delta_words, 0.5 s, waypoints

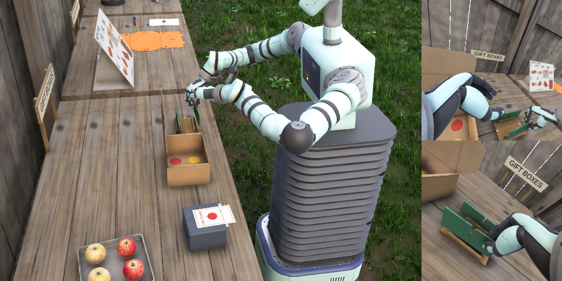R -60 921 1614, 4 98 -21, -99 0 -16, 0, tips 13 32 104, 18 42 106, 3 44 105. L -26 753 1412, -13 50 86, 99 0 15, 27, tips 13 -20 104, 18 -59 105, 4 -59 105. Base. Camera 1008, 0 56 83, 100 -1 0

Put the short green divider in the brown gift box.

R right 1 up 43 near 66 tipnear 34 tipright 5t501510497i499492497m500497499 L left 13 down 50 near 19 tipaway 34 tipleft 6 close 1t500500500i500500500m500500500 B500500500
